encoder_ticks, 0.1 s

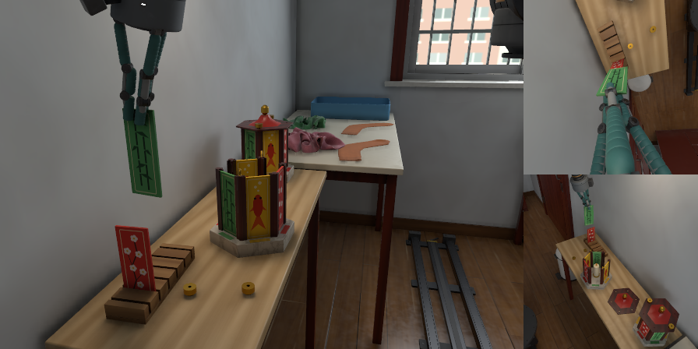R joints -10 7 49 59 -22 67 56, 762 45 1106, 26 -4 -97, -90 -37 -23, 10. Torso joints 893. Base. Camera 397 611 1214, 26 -91 -31, -96 -27 -1
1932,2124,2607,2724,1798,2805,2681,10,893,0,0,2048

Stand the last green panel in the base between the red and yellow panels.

1954,2157,2546,2813,1810,2776,2675,9,893,0,0,2048
